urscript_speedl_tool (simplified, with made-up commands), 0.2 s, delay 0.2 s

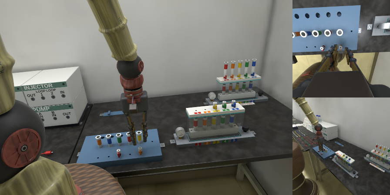R -65 449 608, 0 100 0, 100 0 6, 26. Base. Camera 1352, -4 43 90, 100 9 0

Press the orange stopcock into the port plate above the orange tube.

speedl(in_tool([-0.001, -0.003, 0.014, -0.01, 0.02, 0.00]), a=5)
rq_move(205)
set_base([0.000, 0.000, 0.00])
